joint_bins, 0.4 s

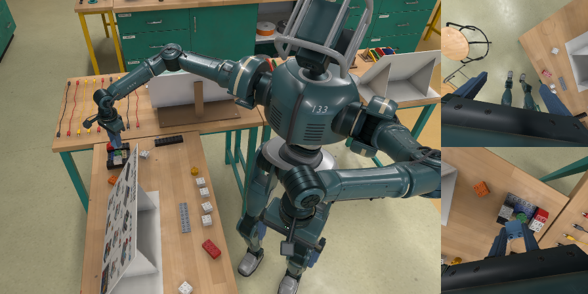R joints 54 92 -72 73 -83 73 -14, 326 -655 113, 0 0 -100, -10 -100 -1, 31. L joints 116 27 -101 73 -68 98 -135, 530 160 371, 0 0 -100, 0 -100 0, 110. Torso joints 490. Base. Camera 935 243 1044, -61 -39 -69, -55 84 1

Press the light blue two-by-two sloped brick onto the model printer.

128 107 132 101 123 131 179 1 128 128 128 128 128 128 128 255 128 128 128 128
